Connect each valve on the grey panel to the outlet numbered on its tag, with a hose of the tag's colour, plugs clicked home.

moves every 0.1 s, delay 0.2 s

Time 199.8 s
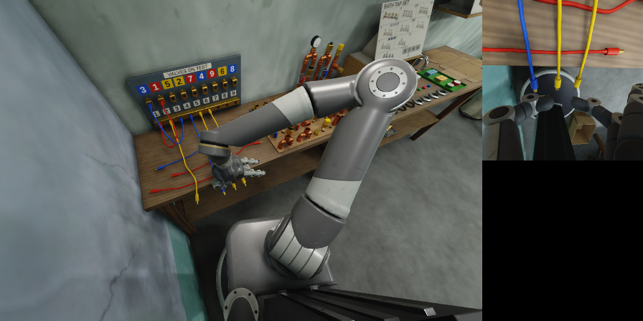C556 R492662332517598508590481540028t500473657i530623659m500524660r470622659e571555331

hold
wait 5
R501500500
R501500501
hold
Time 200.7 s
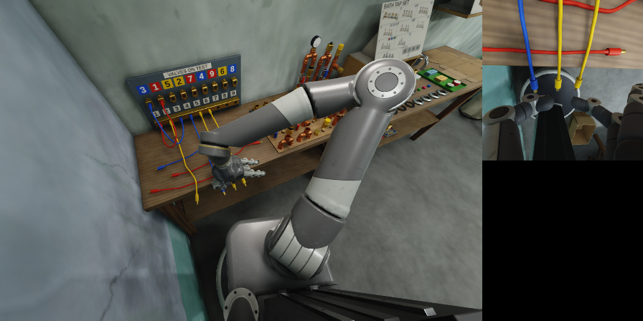C556 R492662332517598508589481541028t500473657i530623659m500524660r470622659e571555331

hold
hold
R499507501501501501500
R497514502503501502500e497507508
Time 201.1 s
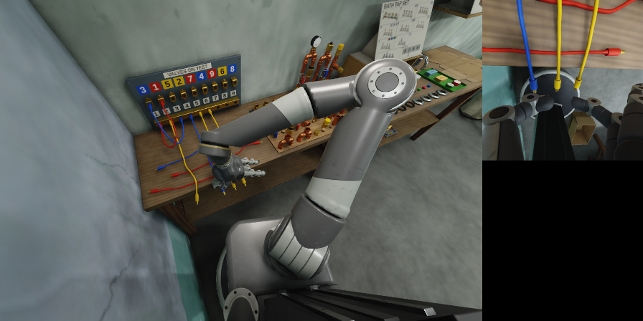C556 R492662333517598508589481541028t500473657i530623659m500524660r470622659e571555331

R496521504504501503500
R496524505503502503500
R497521506502502502500
R498516507502501501500
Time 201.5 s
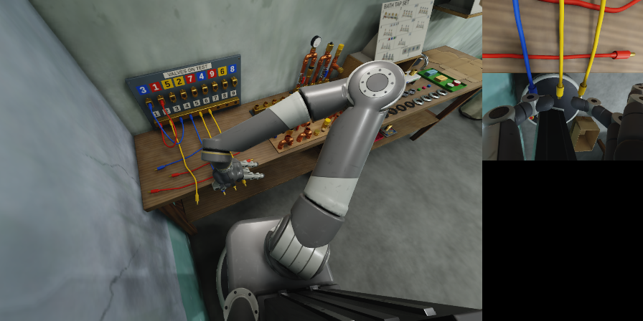C556 R491670334514598511591482538028t500473657i530623659m500524660r470622659e570557334

R499511506
R500507504
R500504502t500501501
hold
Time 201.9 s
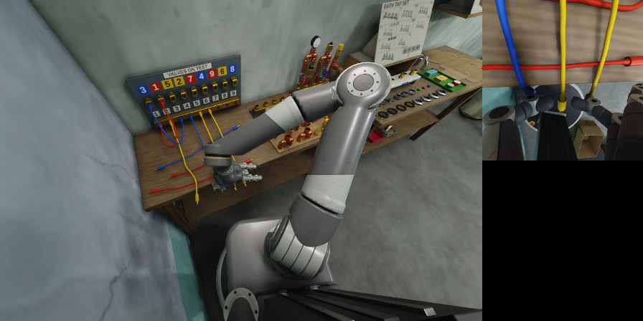C556 R490676337513598513591483537028t500473657i530623659m500524660r470622659e567560337

hold
hold
hold
hold
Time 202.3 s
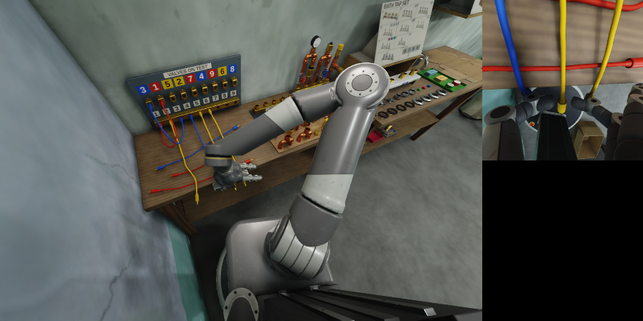C556 R490677337513598513591483537027t500474658i530623659m500524660r470622659e567560338

hold
R500501500500501500500t500505500i500502498m500495500r500503498
R500501500500502500500
Rm500495500
Rt500503500m500495500
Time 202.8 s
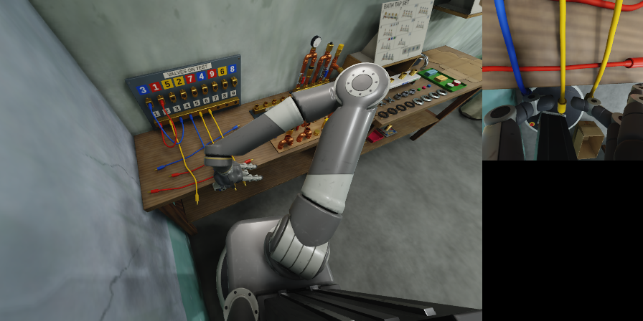C556 R490677337513598513592483536025t500475658i530622659m500523660r470623659e567560338

Rt500503500m500495500
Rt500503500m500495500
Rt500504499m500495500
Rt500501498m500497498r500499501
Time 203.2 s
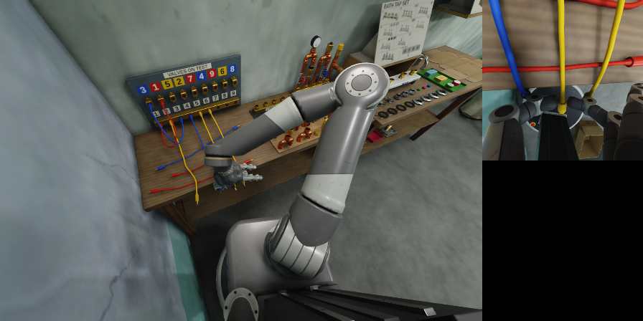C556 R490677337513598513592483535014t500480658i530622660m500517660r470624657e567561338

R500497500t500505496i500499500m500489494r500494505
R500492500t500510494i500496503m500483489r500493506
R500484500i500493506r500492506e506495493
R499476500500499500500t500505497i500493505m500490494r500492506e508492489
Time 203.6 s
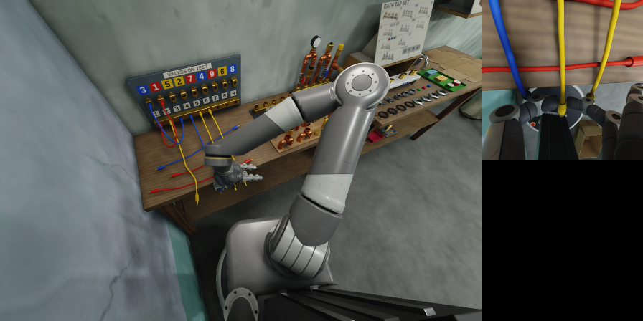C556 R490676337513598513592483535010t500481657i530621661m500514660r470623658e567560337

R497466503500495499500t500503499i500495504m500492496r500492506e508487485
R494459507499489498500t500504498i500496503m500490495r500492505
R489455511498481497500t500506497i500495503m500488493r500492505
R485453515498476496500t500508496i500497502m500486492r500492505e496484487
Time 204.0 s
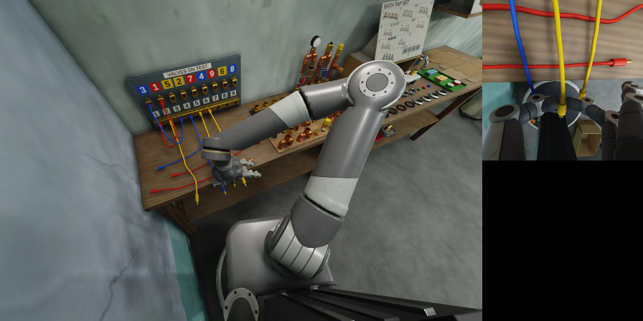C556 R489666338513598514591483538008t500482656i530611668m500514659r470613666e570556332

R483453516498474496500t500509496m500485491r500492505e492486489
R483453517498473495500t500510495i500498501m500483489r500492505e490486489
R484454517499473495500i500499501r500493504e488486489
R483457517499473495500t500511495i500499501m500481489e487486491
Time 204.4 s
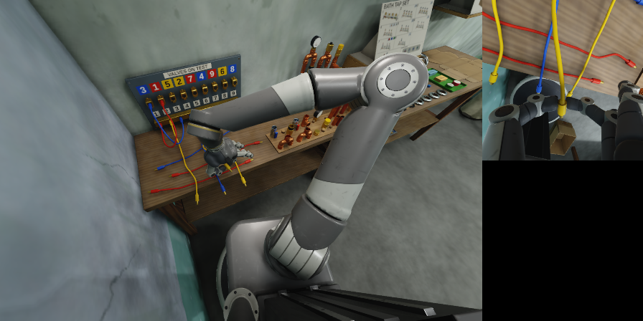C556 R484645343513598516572480567008t500482656i530607671m500513659r470603672e569549326

R483467517500472495500i500499501r500498501e485489495
R482480517501472495500t500511496i500501499e485494499
R482491517502472495500e486498504
R482498517502471496500
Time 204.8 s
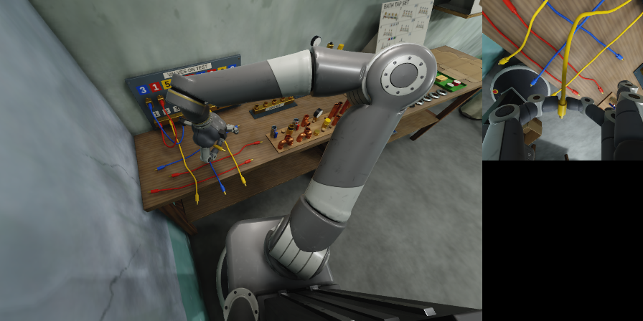C556 R476627351512597520536477590007t500483656i530606672m500513659r470597676e564544322

R482500517503471496500
R483500518503472496500
R482499517503472497500
R482498517504472498500e499507509
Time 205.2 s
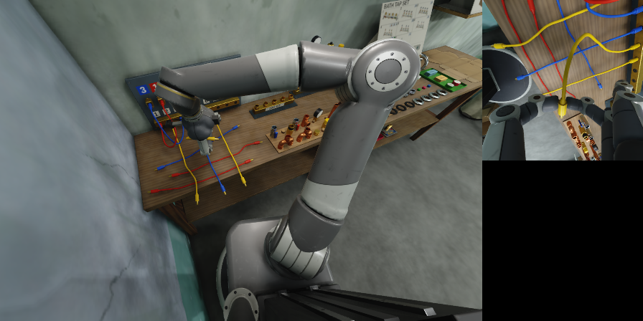C556 R468625359509596527493474596007t500483656i530603674m500514659r470597676e558543324

R483497517505471498500e502509509
R483497517504471498500e503509508
R482496517504471499500e504509508
R482495517505472500500e506510510
